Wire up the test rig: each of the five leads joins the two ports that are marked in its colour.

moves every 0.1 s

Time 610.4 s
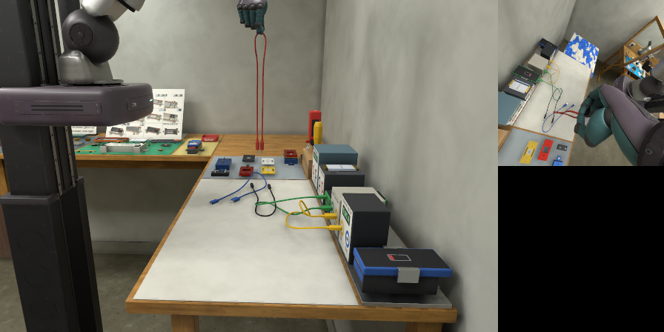C517 R507478513509598519480521404000t518539607i519551608m507545563r490543556l478542551e468417451

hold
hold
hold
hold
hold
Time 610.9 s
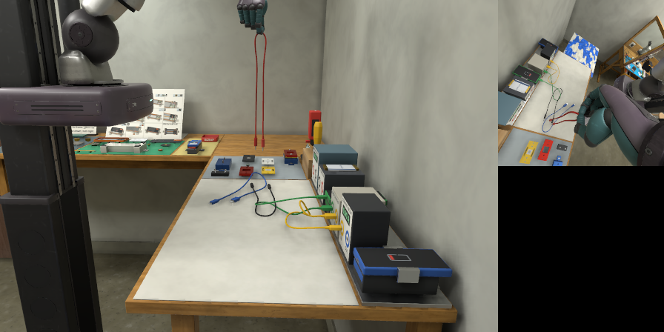C517 R507478513509598519480521404000t518539607i519551608m507545563r490543556l478542551e468417451

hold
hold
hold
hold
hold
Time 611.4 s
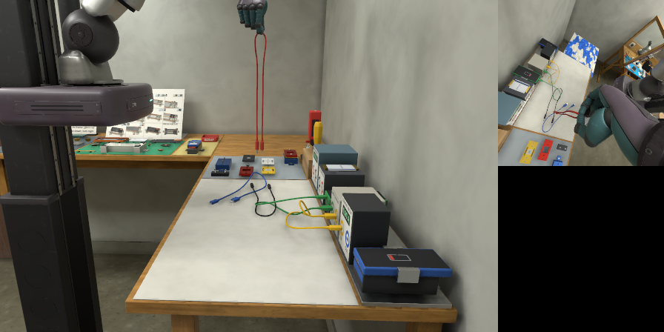C517 R507478513509598519480521404000t518539607i519551608m507545563r490543556l478542551e468417451

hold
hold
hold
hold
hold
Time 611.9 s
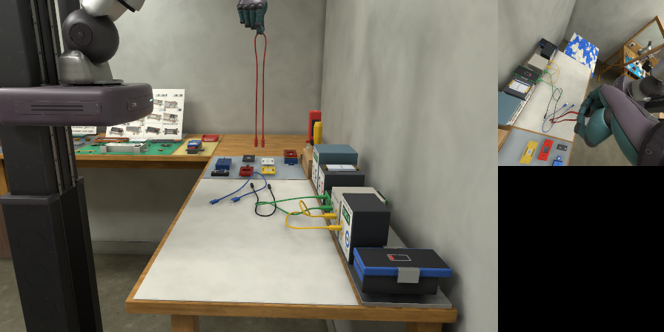C517 R507478513509598519480521404000t518539607i519551608m507545563r490543556l478542551e468417451

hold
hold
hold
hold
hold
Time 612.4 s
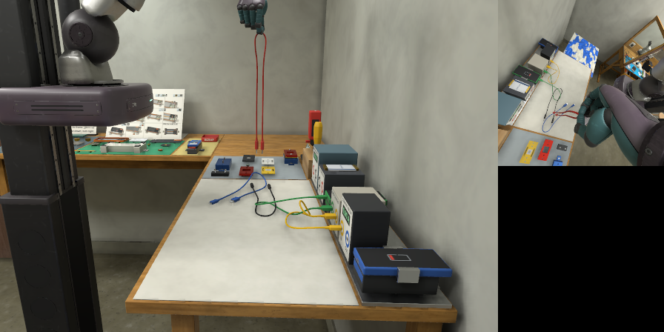C517 R507478513509598519480521404000t518539607i519551608m507545563r490543556l478542551e468417451

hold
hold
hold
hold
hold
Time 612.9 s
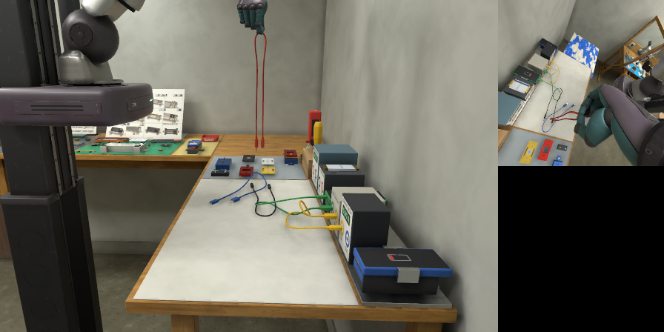C517 R507478513509598519480521404000t518539607i519551608m507545563r490543556l478542551e468417451

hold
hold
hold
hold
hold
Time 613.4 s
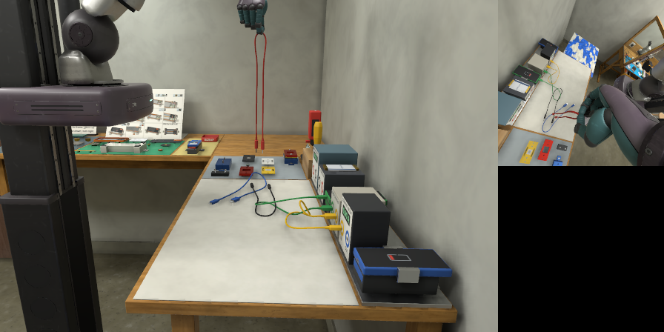C517 R507478513509598519480521404000t518539607i519551608m507545563r490543556l478542551e468417451

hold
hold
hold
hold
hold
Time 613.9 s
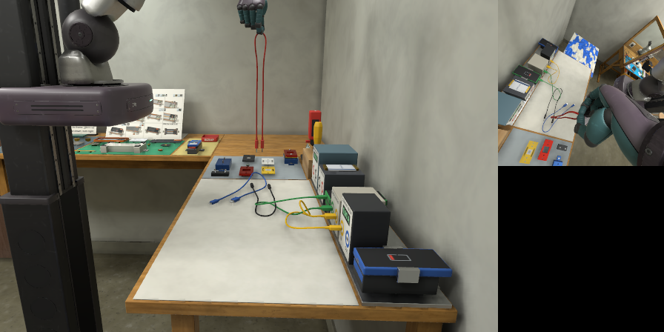C517 R507478513509598519480521404000t518539607i519551608m507545563r490543556l478542551e468417451

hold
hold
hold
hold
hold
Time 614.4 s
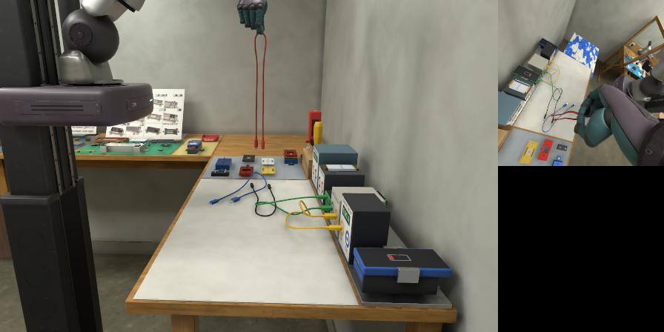C517 R507478513509598519480521404000t518539607i519551608m507545563r490543556l478542551e468417451

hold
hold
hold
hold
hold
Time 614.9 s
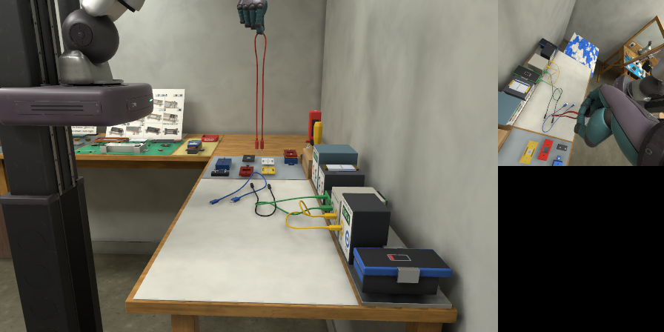C517 R507478513509598519480521404000t518539607i519551608m507545563r490543556l478542551e468417451

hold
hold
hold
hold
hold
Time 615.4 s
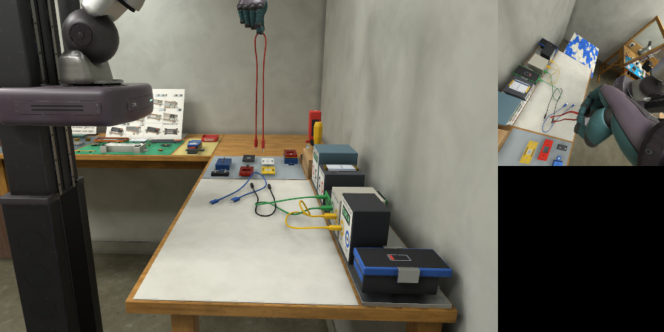C517 R507478513509598519480521404000t518539607i519551608m507545563r490543556l478542551e468417451

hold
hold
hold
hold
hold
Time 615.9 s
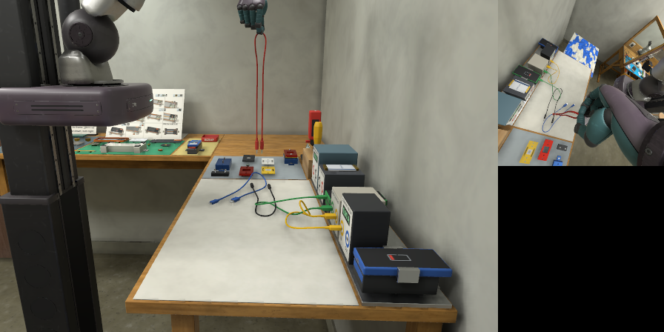C517 R507478513509598519480521404000t518539607i519551608m507545563r490543556l478542551e468417451

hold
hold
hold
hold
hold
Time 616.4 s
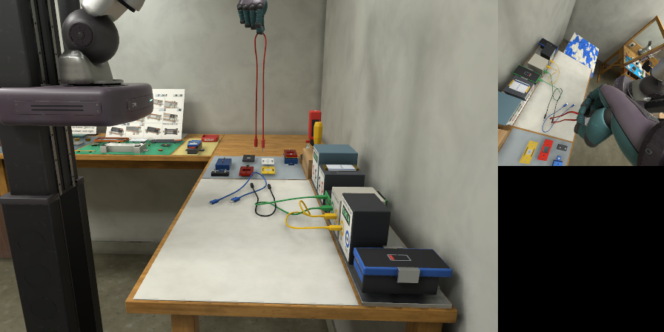C517 R507478513509598519480521404000t518539607i519551608m507545563r490543556l478542551e468417451

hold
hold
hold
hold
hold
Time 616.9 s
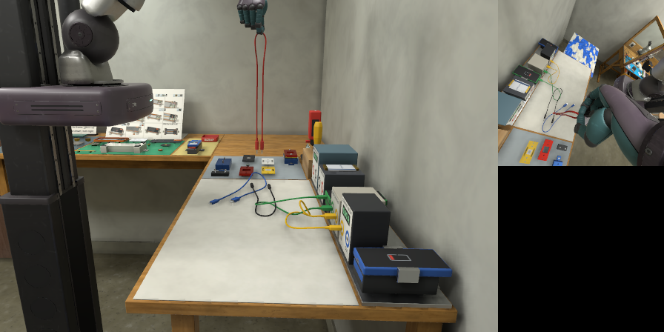C517 R507478513509598519480521404000t518539607i519551608m507545563r490543556l478542551e468417451

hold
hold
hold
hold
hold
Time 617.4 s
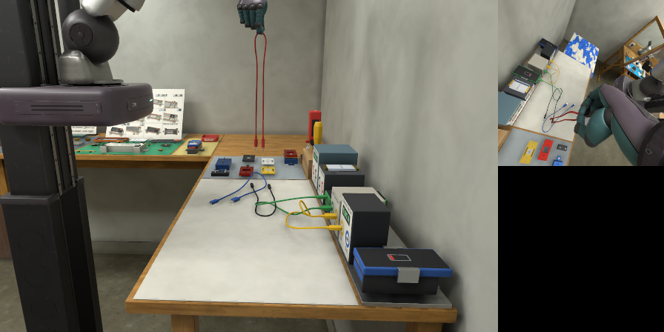C517 R507478513509598519480521404000t518539607i519551608m507545563r490543556l478542551e468417451

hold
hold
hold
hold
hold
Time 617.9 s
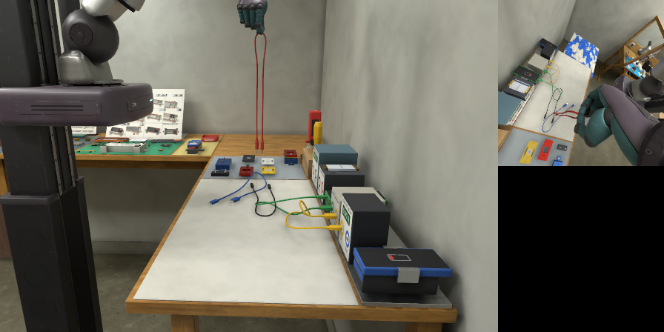C517 R507478513509598519480521404000t518539607i519551608m507545563r490543556l478542551e468417451

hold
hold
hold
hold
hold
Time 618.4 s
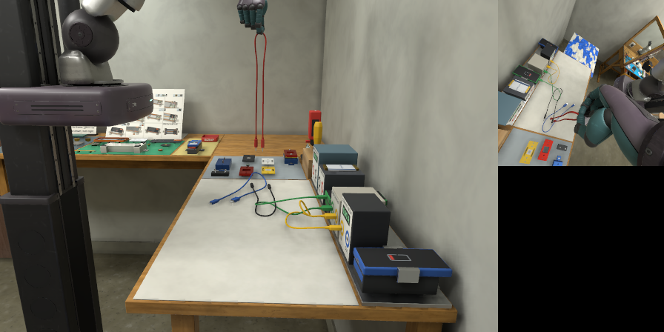C517 R507478513509598519480521404000t518539607i519551608m507545563r490543556l478542551e468417451

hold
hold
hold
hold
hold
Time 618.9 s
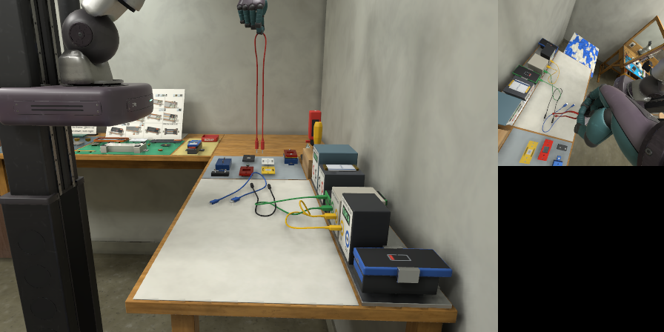C517 R507478513509598519480521404000t518539607i519551608m507545563r490543556l478542551e468417451

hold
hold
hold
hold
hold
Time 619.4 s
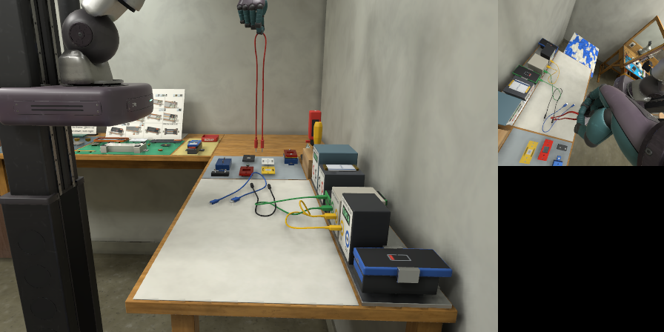C517 R507478513509598519480521404000t518539607i519551608m507545563r490543556l478542551e468417451

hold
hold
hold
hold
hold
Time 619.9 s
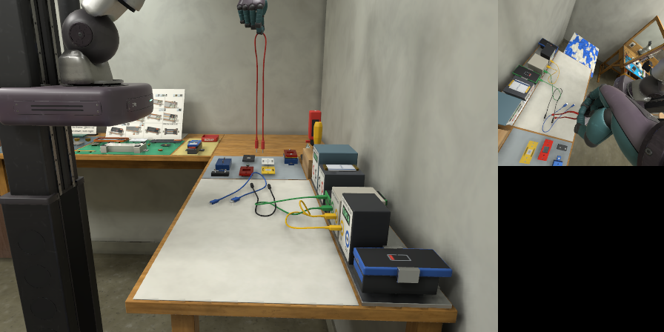C517 R507478513509598519480521404000t518539607i519551608m507545563r490543556l478542551e468417451

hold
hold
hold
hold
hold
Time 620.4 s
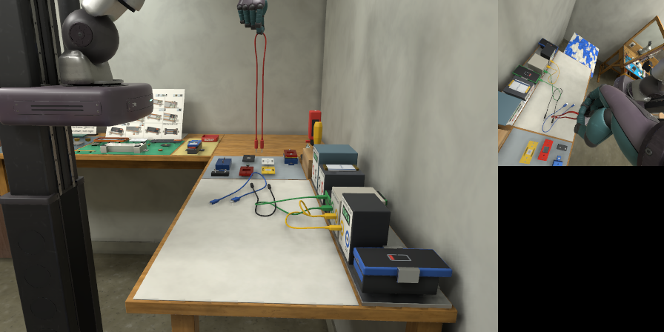C517 R507478513509598519480521404000t518539607i519551608m507545563r490543556l478542551e468417451

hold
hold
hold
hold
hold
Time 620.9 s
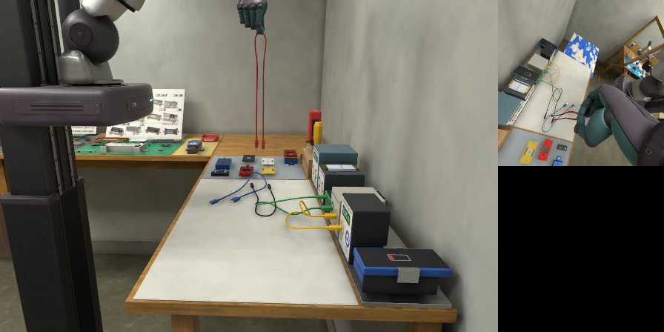C517 R507478513509598519480521404000t518539607i519551608m507545563r490543556l478542551e468417451

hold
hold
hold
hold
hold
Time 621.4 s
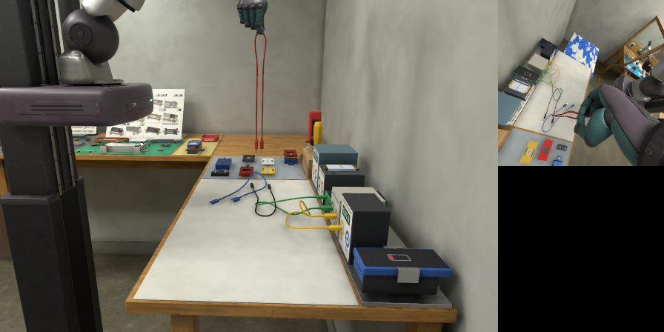C517 R507478513509598519480521404000t518539607i519551608m507545563r490543556l478542551e468417451

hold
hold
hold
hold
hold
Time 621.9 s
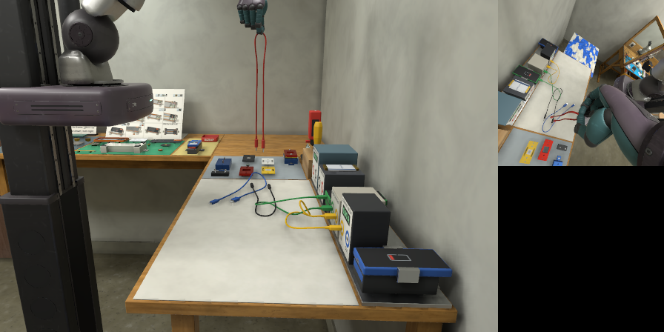C517 R507478513509598519480521404000t518539607i519551608m507545563r490543556l478542551e468417451

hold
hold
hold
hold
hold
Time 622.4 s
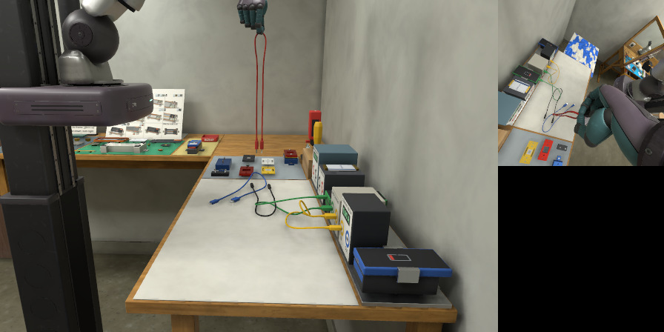C517 R507478513509598519480521404000t518539607i519551608m507545563r490543556l478542551e468417451

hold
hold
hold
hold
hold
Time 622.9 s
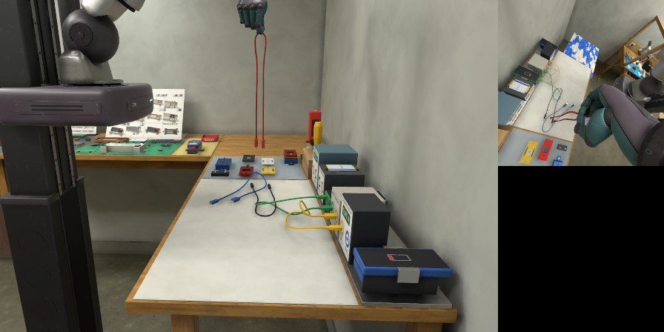C517 R507478513509598519480521404000t518539607i519551608m507545563r490543556l478542551e468417451

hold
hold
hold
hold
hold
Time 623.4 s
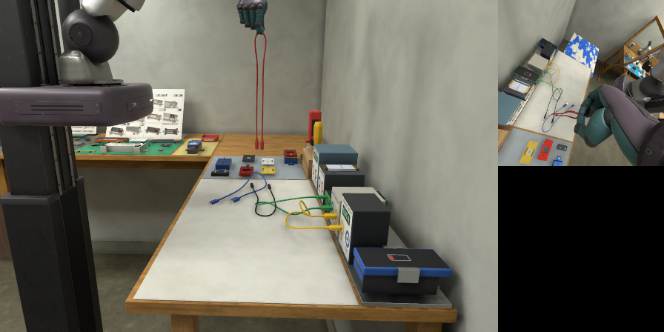C517 R507478513509598519480521404000t518539607i519551608m507545563r490543556l478542551e468417451

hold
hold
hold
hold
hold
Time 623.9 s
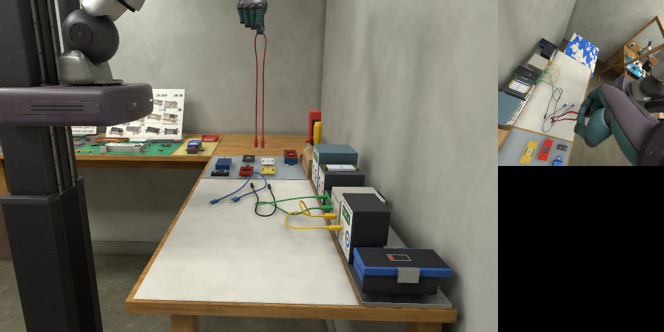C517 R507478513509598519480521404000t518539607i519551608m507545563r490543556l478542551e468417451

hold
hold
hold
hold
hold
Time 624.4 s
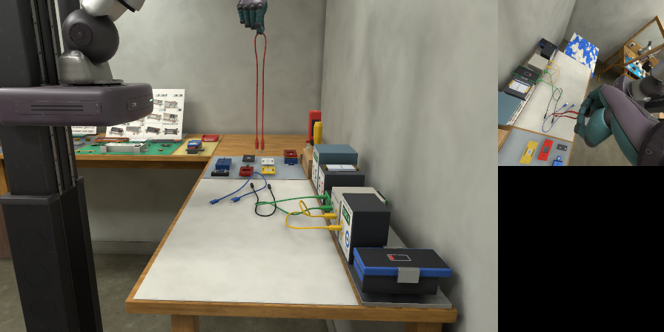C517 R507478513509598519480521404000t518539607i519551608m507545563r490543556l478542551e468417451

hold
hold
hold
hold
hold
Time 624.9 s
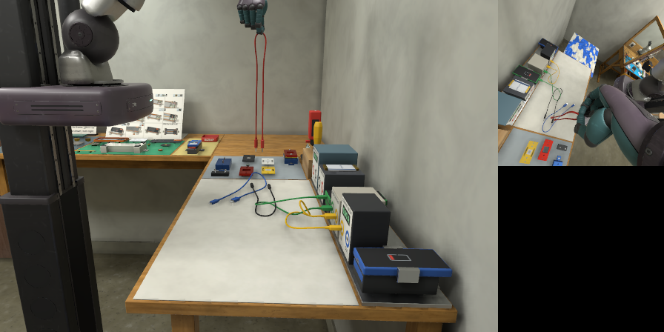C517 R507478513509598519480521404000t518539607i519551608m507545563r490543556l478542551e468417451

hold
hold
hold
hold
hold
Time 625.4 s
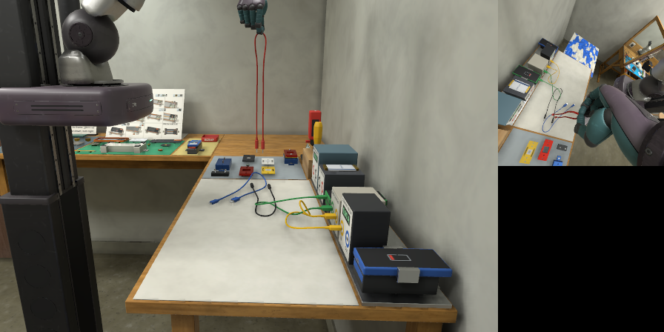C517 R507478513509598519480521404000t518539607i519551608m507545563r490543556l478542551e468417451

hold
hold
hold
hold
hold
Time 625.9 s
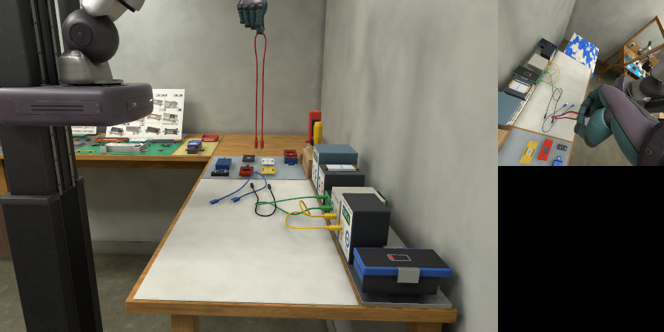C517 R507478513509598519480521404000t518539607i519551608m507545563r490543556l478542551e468417451

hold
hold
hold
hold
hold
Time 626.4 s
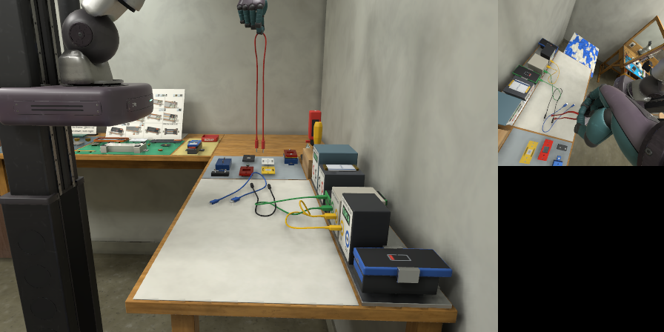C517 R507478513509598519480521404000t518539607i519551608m507545563r490543556l478542551e468417451

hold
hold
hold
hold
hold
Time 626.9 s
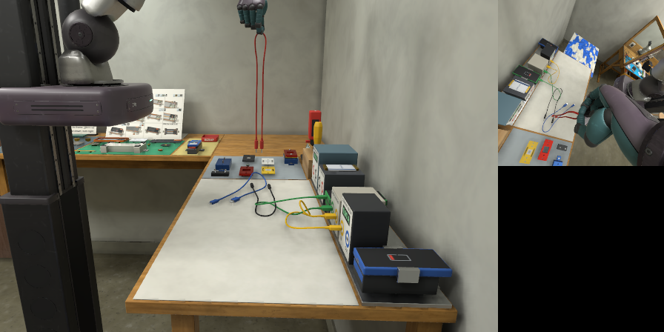C517 R507478513509598519480521404000t518539607i519551608m507545563r490543556l478542551e468417451

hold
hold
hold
R494501494499499500500
R490503488499497500500
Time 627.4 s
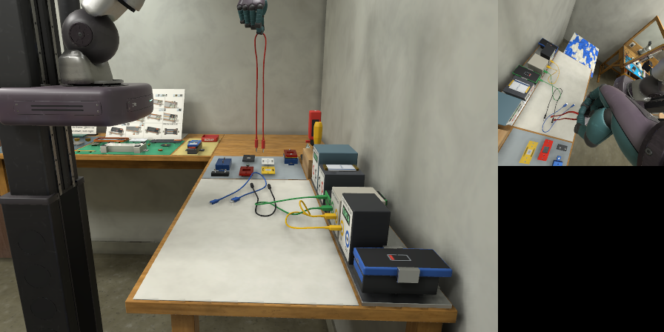C517 R507478512509598519480521404000t518539607i519551608m507545563r490543556l478542551e468417450

R485505481499496500500
R481506476499496500500
R476509470498495500500
R471511464498495500500
R466513458498495500500
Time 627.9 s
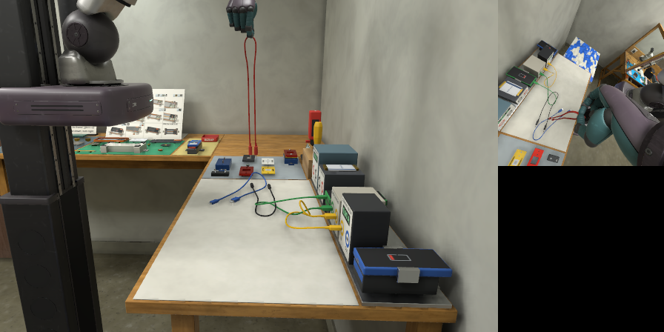C517 R499482502508598517487518403000t518539607i519551608m507545563r490543556l478542551e460411442

R463515452498496500500
R461517449498496500500e449480472
R462520448498496500500
R465523447498496500500
R469526447498496501500
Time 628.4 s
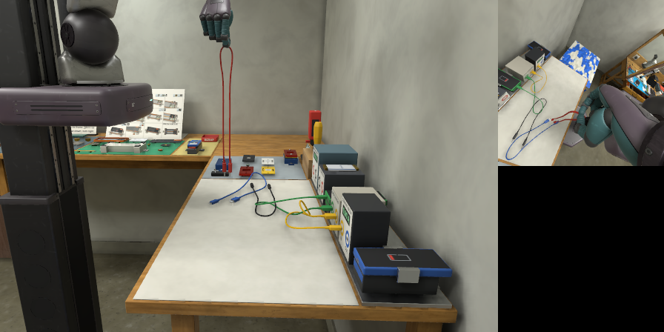C517 R483490481508598516493516402000t518539607i519551608m507545563r490543556l478542551e437402430

R474530446497496501500
R478533446497496501500
R483536447498496500500
R486538448498495500500
R488540450498495500500
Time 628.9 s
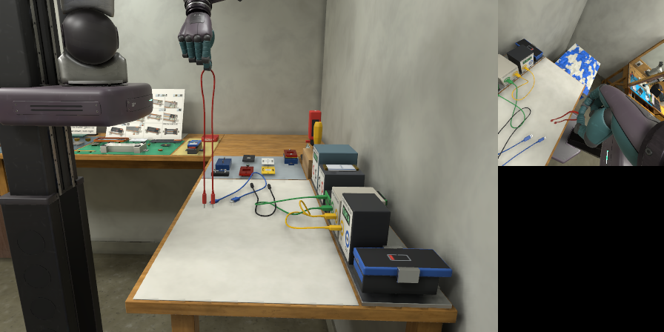C517 R475503460506599513499513401000t518539607i519551608m507545563r490543556l478542551e429405414

R490542451498495500500
R491544452498496499500e495507485
R492545453498496499500
R492546454498496500500
R492547455498496500500
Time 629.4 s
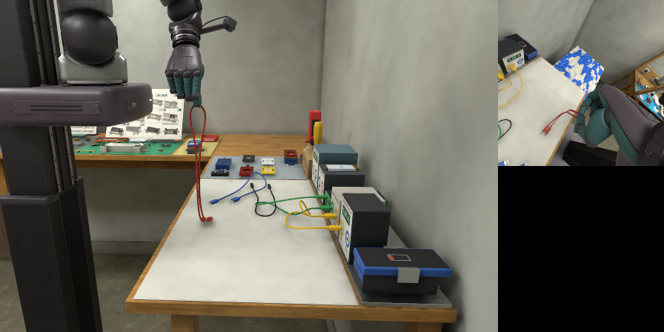C517 R471524437506599511507510401000t518539607i519551608m507545563r490543556l478542551e428409406

R493548455498496500500
R493548455497496499500e524528470
R494548456497496499500e524536462
R494548456497496499500e519542459
R495548456497495499500e514545458
